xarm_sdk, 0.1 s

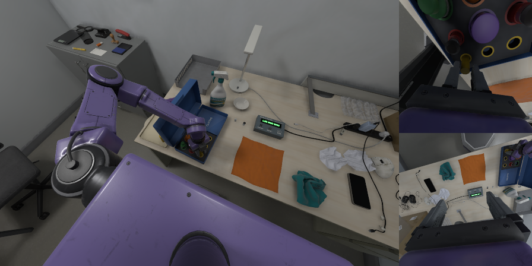R 429 -264 628, 0 0 -100, 0 100 0, 94. L 333 123 72, -12 -17 -98, 82 -57 0, 29. Base. Head 25 62. Camera 109 27 747, 43 20 -88, 42 -91 0
right.set_servo_cartesian([428.5, -264.3, 628.3, 179.9, 0.0, -180.0])
right.set_gripper_position(850)
left.set_servo_cartesian([333.0, 123.1, 72.0, 179.9, 12.0, 55.4])
left.set_gripper_position(266)
base.move(0.0, 0.0, 0.0)
head.move(24.9, 62.0)

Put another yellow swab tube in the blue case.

right.set_servo_cartesian([428.2, -264.1, 628.4, 179.9, 0.0, -180.0])
left.set_servo_cartesian([333.1, 123.0, 123.9, 180.0, 11.9, 55.3])
left.set_gripper_position(263)
